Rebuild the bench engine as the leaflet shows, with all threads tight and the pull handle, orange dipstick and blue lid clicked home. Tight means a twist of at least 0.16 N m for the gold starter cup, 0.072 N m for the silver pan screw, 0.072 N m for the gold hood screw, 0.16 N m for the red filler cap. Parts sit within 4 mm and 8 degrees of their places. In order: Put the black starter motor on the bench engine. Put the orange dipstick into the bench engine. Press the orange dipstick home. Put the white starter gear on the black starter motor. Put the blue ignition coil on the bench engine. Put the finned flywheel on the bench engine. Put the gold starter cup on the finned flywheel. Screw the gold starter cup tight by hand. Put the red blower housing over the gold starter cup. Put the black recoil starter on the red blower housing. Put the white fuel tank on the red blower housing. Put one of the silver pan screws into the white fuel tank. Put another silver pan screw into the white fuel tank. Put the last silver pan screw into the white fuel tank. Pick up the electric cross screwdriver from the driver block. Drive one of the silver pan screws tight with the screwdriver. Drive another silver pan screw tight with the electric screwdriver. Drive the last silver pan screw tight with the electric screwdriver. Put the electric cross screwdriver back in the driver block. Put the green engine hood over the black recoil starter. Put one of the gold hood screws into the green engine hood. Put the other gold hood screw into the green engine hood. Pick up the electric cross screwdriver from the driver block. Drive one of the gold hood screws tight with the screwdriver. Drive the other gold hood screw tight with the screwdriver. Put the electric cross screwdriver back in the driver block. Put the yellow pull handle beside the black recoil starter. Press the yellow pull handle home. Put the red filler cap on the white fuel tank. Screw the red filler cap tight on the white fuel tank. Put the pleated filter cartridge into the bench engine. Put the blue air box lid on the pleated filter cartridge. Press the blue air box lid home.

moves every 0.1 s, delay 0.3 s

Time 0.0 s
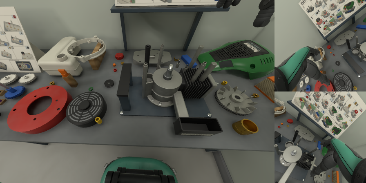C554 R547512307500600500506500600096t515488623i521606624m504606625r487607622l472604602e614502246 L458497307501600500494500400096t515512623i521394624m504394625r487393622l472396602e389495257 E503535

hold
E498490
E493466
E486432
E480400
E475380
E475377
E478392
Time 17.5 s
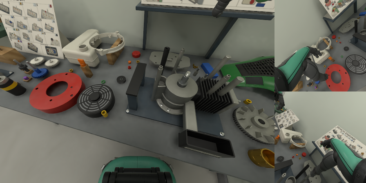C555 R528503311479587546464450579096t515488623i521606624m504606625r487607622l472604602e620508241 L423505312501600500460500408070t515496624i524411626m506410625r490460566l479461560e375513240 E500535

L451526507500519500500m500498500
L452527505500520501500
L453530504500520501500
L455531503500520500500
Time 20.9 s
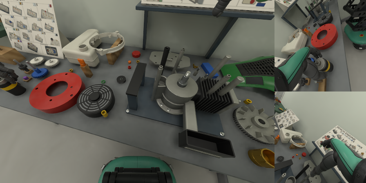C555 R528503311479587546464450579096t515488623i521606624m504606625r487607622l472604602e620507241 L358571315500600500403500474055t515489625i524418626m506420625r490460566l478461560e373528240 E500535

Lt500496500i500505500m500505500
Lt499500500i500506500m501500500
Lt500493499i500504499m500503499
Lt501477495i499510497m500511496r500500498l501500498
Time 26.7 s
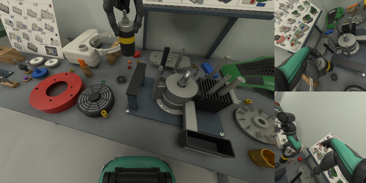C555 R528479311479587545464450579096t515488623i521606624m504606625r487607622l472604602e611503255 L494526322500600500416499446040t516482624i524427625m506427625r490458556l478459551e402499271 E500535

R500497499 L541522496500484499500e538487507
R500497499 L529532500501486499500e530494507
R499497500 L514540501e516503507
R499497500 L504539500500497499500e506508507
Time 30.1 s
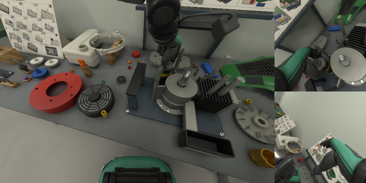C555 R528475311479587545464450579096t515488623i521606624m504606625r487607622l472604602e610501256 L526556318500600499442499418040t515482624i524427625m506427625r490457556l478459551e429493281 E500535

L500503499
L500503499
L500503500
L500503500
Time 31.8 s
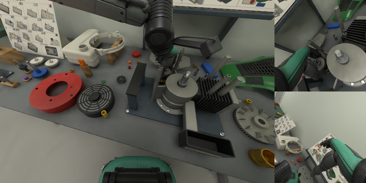C555 R528475311479587545464450579096t515488623i521606624m504606625r487607622l472604602e610501256 L526564318499600499443499418040t516482624i524427625m506427625r490457556l478459551e430495282 E500535

Lt500501500i500498500m500498500
L500499499500500500500t500501500i500498500m500498500
L500492500t501506500i500494500m500494500r500501502l500501502
L500484500t500508499i500491500m500490499r500502504
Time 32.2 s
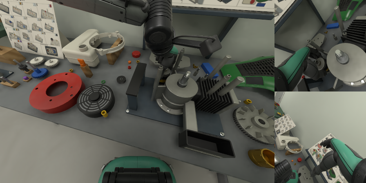C555 R528475311479587545464450579096t515488623i521606624m504606625r487607622l472604602e610501256 L526564318499600498442498419043t515484625i523425625m506426625r490457556l478459551e430495282 E500535

L500474500t500505500i500493500m500493500r500501503l501502505
L499467500i500498500m500498500r500501506l500501503
L500465500t500499500r500501505e498488492
L500470500r500500504l500500502
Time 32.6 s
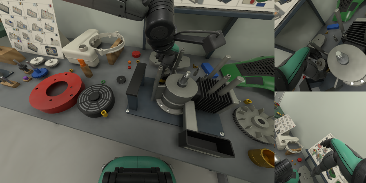C555 R528475311479587545464450579096t515488623i521606624m504606625r487607622l472604602e610501256 L526561318499600498442498419055t516489624i523419625m506419625r490458558l478459553e430494282 E500535

L500478500t500499500r500500502
L500486500r500500502
L500493500l501500502
hold
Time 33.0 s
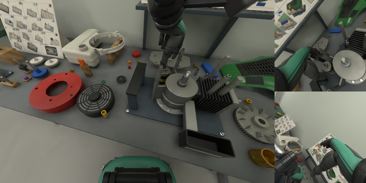C555 R528475311479587545464450579096t515488623i521606624m504606625r487607622l472604602e610501256 L526547318499600498442498419058t515490624i523417625m506417625r490459564l478460556e429490279 E500535

Lr500500501
Ll500500501
hold
hold
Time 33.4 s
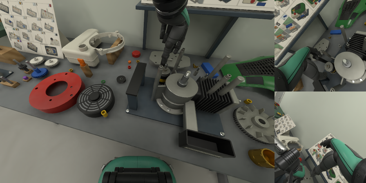C555 R528475311479587545464450579096t515488623i521606624m504606625r487607622l472604602e610501256 L526543318499600498442498419058t515490624i523417625m506417625r490459566l479461559e429489278 E500535

hold
L500501500
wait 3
Re499503504
Re495508513
Re492512519
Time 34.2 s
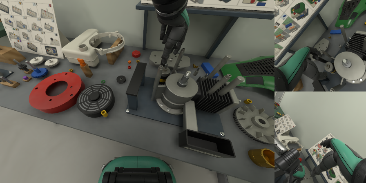C555 R528475311479587545464450579096t515488623i521606624m504606625r487607622l472604602e610501256 L526544318499600498442498419058t515490624i523417625m506417625r490459566l479461559e429489279 E500535

Re489514522
Re487515523
Re485514523
Re487511519
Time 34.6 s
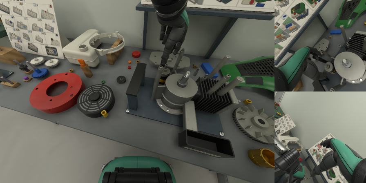C555 R528475311479587545464450579096t515488623i521606624m504606625r487607622l472604602e608505261 L526544318499600498442498419058t515490624i523417625m506417625r490459566l479461559e429490279 E500535

hold
hold
R500498499
L500499499
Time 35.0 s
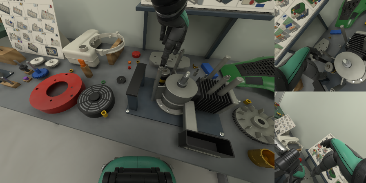C555 R528475311479587545464450579096t515488623i521606624m504606625r487607622l472604602e602510270 L526544318499600498442498419058t515490624i523417625m506417625r490459566l479461559e429489279 E500535

hold
L495500501t500495500i500505500m500505500
L486500502500499500500t500489500i500511500m500511500
L473500504500498500500t500495500i500502500m500502500e478500494
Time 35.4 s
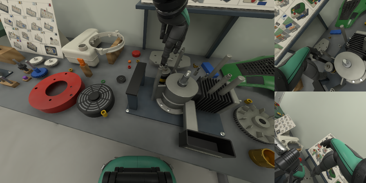C555 R528474310479587545464450579096t515488623i521606624m504606625r487607622l472604602e602510270 L526543318499600498442498419058t515490624i523417625m506417625r490459566l479461559e429489278 E500535

Re499502502 L460501507500496500500t501483497i499508499m500507498r500500498l500500499e468501490
L452501509501495500500t500499500i500503500m500503500r500501500l500500501e462504487
L449502509500495500500t499497500i500505500e460508485
L448502510500494500500t500494500i500504500m500503500r499500500l501500500e462509483
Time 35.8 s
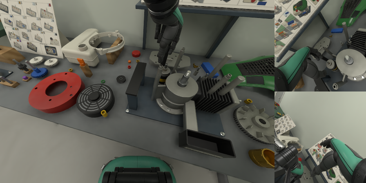C555 R528475311479587545464450579096t515488623i521606624m504606625r487607622l472604602e602510270 L520544319499600498443498418043t515482624i524424625m506425625r490459566l479461559e424490277 E500536

L449501511500494500500t502475493i499512497m500511496r500500498l500500497e463511482
L449502511500494501500t500498500i500501500m500502500r500499500l501500500e467512482
L449502512500495501500t499509502i501497501m500498502r500500501l500500501e469513481
L449502512500495501500m500494503e471515481
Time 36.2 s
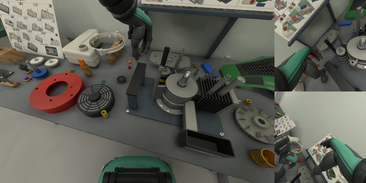C555 R528475311479587545464450579096t515488623i521606624m504606625r487607622l472604602e601511271 L500545323500600499450499414034t515477624i523428625m506428625r490460566l479461560e407493271 E500535

L450501513500494500500e474515481
L450502513500494500500m500499500e477514481
L450503513500494501500e479514481
L449502513501494501500e481513480
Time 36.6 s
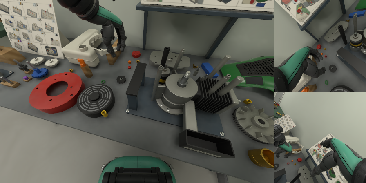C555 R528475311479587545464450579096t515488623i521606624m504606625r487607622l472604602e601511271 L481546328500600499456499410028t515473624i523430625m506430625r490460566l479461559e393499263 E500535

L449503513501494500500
L452501512500495500500
L456502511500496501500
L465501508500497501500
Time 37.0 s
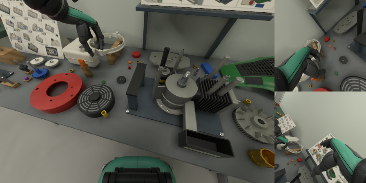C555 R528475311479587545464450579096t515488623i521606624m504606625r487607622l472604602e601511271 L456547335500600500465500406034t515478625i524429625m506429626r490460566l479461560e384505255 E500535

L477501505
L487500503
hold
hold
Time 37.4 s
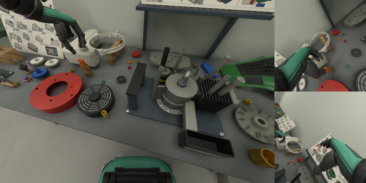C555 R528475311479587545464450579096t515488623i521606624m504606625r487607622l472604602e602511271 L438548339500600500471500404034t515478625i524429625m506428626r490460566l479461560e379511249 E500535

L500499500
hold
hold
hold
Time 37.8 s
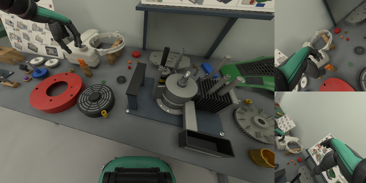C555 R528475311479587545464450579096t515488623i521606624m504606625r487607622l472604602e601511271 L434548340500600500471500404034t515478625i524429625m506428626r490460566l479461560e378512248 E500535

L500511501500499500500
L499522502500498500500
L498530502500497500500e498506499
L498531502t500495500i500503500m500504500e498506499
L499526501t500493500i500505500m500506500e499504500
L500518500t500493500i500506500
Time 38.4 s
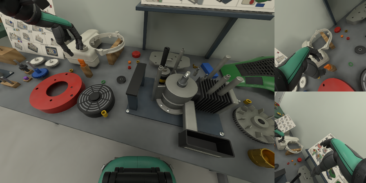C555 R528475311479587545464450579096t515488623i521606624m504606625r487607622l472604602e601511271 L434552341500600500473500404034t515478625i524429625m506428626r490460566l479461560e378513249 E500535

L501508499t500494500i500506500m500506500
L500503499t500494500i500506500m500506500
Lt500494500i500506500m500506500
Lt500494500i500506500m500506500
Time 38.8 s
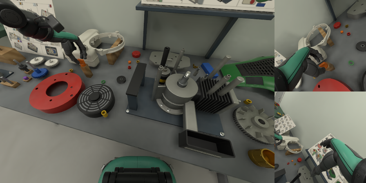C555 R528475311479587545464450579096t515488623i521606624m504606625r487607622l472604602e601511271 L434563342500600500474500403024t515472625i524433626m506434626r490460566l479461560e378515249 E500535

Lt500494500i500506500m500506500
Lt500494500i500506500m500506500
Lt500497499i500506499m500506499
Lt501490496i499505498m500505497l500500499
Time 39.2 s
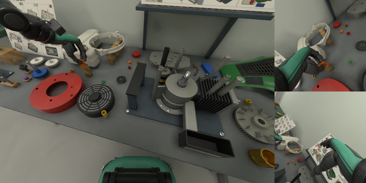C555 R528475311479587545464450579096t515488623i521606624m504606625r487607622l472604602e601511271 L434564342500600500474500403012t515466625i524440626m506440626r490460566l479461560e377515249 E500535

Lt503474488i497511495m499511493r500500497l500500498
Lt506460479i496516492m499516490l501500497
Lt506459477i495519491m499519489r500500497
Li495520490r500500497l501499497
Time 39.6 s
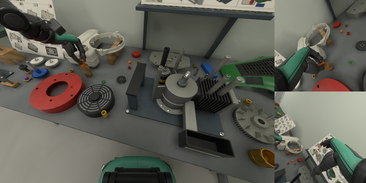C555 R528475311479587545464450579096t515488623i521606624m504606625r487607622l472604602e601511271 L434564342500600500474500403004t515464625i524445626m506445626r490460566l479461560e377515249 E500535

Li493518491m501519489r500500497
Ll500500498
Lr500500497l500500498
Re498503503
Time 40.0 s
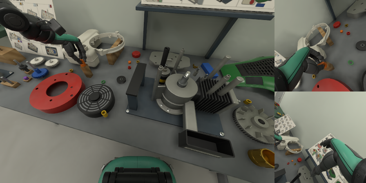C555 R528475311479587545464450579096t515488623i521606624m504606625r487607622l472604602e601511271 L434564342500600500474500403001t515462624i527447625m505445625r490460563l479460556e377515249 E500535

Re494505507
Lr500499498l500499498
hold
hold
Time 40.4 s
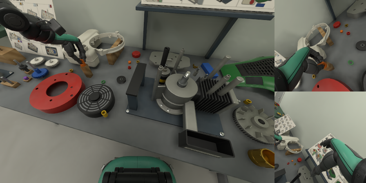C555 R528475311479587545464450579096t515488623i521606624m504606625r487607622l472604602e601511271 L434564342500600500474500403002t514462624i525446625m506444625r490460559l479460554e377515249 E500535

Lr500499499l500499499
Re507494492
Re514490484 Le500501500
Re515487480 Lt507460477i495519490r499499499
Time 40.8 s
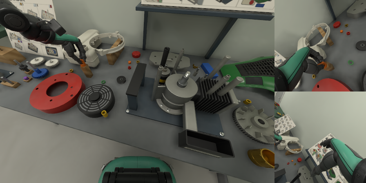C555 R528475311479587545464450579096t515488623i521606624m504606625r487607622l472604602e600512273 L434564342500600500474500403002t514462624i525446625m506444625r490459557l478459552e377515249 E500535

Re515488479
Re512490482
hold
hold
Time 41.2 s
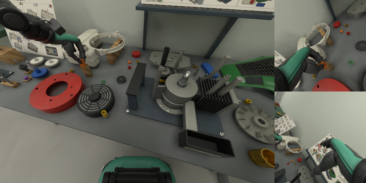C555 R528475311479587545464450579096t515488623i521606624m504606625r487607622l472604602e604508267 L434564341500600500474500403002t514461624i522445625m505445625r490458556l478458551e377515249 E500535

Lt505462478i499523489r500499500
hold
hold
R500496500e502496496 L500488500
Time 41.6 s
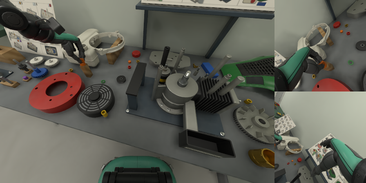C555 R528475310479587545464450579096t515488623i521606624m504606625r487607622l472604602e607505263 L434564341500600500474500403001t516461624i520443625m505446625r489458556l478458551e377515248 E500535

R500493500e500491495 L500474500i495521490
R500491499e500491495 L501459500
R500492499e499492496 L502451500
R500492500e498492497 L510449501
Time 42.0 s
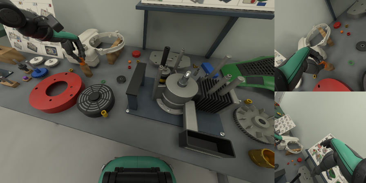C555 R528474311479587545464450579096t515488623i521606624m504606625r487607622l472604602e607505262 L434561341500600500474500403001t516461624i524444625m506445625r490457556l478458551e378515248 E500536

R500491501e499493497 L521454502
R500488500e498490495 L535464500
R501485500e498487493 L546473498
R501483500e497486493 L552479498t503462478m499517489
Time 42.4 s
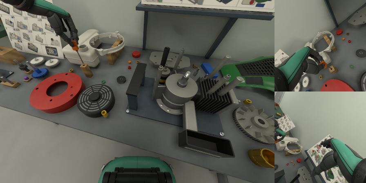C555 R528471311479587545464450579096t515488623i521606624m504606625r487607622l472604602e607502261 L437541342500600500474500403001t516461624i523444626m505446625r490457556l478458551e380509250 E500535

R500481499 L554481497
R500482499 L554485496
R500483500 L553485497501500499500e531479517
R500484500 L553486497
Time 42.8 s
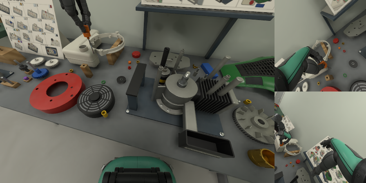C555 R528465311479587545464450579096t515488623i521606624m504606625r487607622l472604602e606496258 L456530341499600500474500403001t516461624i523444625m507445625r490457556l478458551e388499257 E500535

R500485499e495490496 L554485496
R500486499e496489494 L555487495
R500486499e496490495 L555488495
R500487499 L554488496
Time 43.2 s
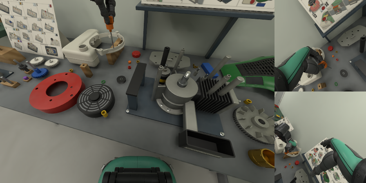C555 R528458311479587545464450579096t515488623i521606624m504606625r487607622l472604602e602492258 L476525340500600500474500403002t516461624i523444625m507445625r490457556l478458551e402490265 E500535

R500487500 L554489496
R500490500 L554490496e547491508
R500493500 L555490495e549492504
R501495499 L552493495e547496503
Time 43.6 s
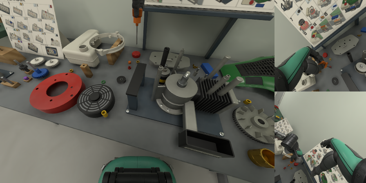C555 R528452311479587545464450579096t515488623i521606624m504606625r487607622l472604602e600488256 L502519337500600500474500403001t516461624i523444625m507445625r490457556l478458551e419484271 E500535

R500495499 L545498496e541500503
R499495500 L526505498t502462479
R499496500 L508510499
L498508500
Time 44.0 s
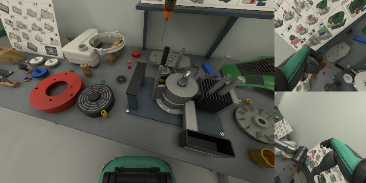C555 R528449311479587545464450579096t515488623i521606624m504606625r487607622l472604602e598486256 L522516335500600500474500403001t516461624i523444625m507445625r490457556l478458551e440481274 E500535

R499498500 L498503500
hold
hold
hold
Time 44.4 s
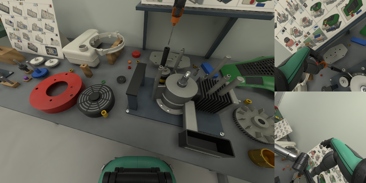C555 R528448311479587545464450579096t515488623i521606624m504606625r487607622l472604602e598485256 L529519335500600500474500403002t516461624i523444625m507445625r490457556l478458551e445482275 E500535

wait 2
L500501500501501500500
L500503499502503499500
L500504498502504499500
L499505497502504499500
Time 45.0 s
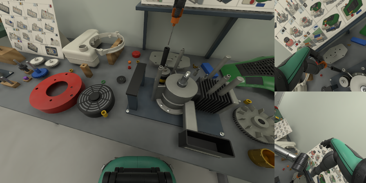C555 R528447311479587545464450579096t515488623i521606624m504606625r487607622l472604602e598485256 L529519335500600500474500403002t516461624i523444625m507445625r490457556l478458551e445482275 E500535

L500505498502504499500
L499506499
L499505500
L499505501
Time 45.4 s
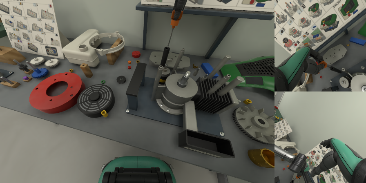C555 R528447311479587545464450579096t515488623i521606624m504606625r487607622l472604602e598485256 L529521334501600503469503405002t516461624i523444625m507445625r490457556l478458551e442483275 E500535

L500505501
L500506500
L500505499
L500505499
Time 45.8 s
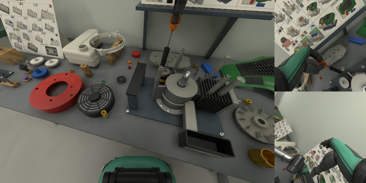C555 R528448311479587545464450579096t515488623i521606624m504606625r487607622l472604602e598485256 L529523335502600504467504406002t516461624i523444625m507445625r490457556l478458551e440483276 E500535

L500505499
L500506500
L500506500
L500505500
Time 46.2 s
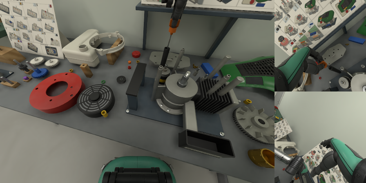C555 R528447311479587545464450579096t515488623i521606624m504606625r487607622l472604602e598485256 L529526334502600504467504406002t516461624i523444625m507445625r490457556l478458551e440484276 E500535

L500505500
L500505499
L500506499e499498498
L500505500
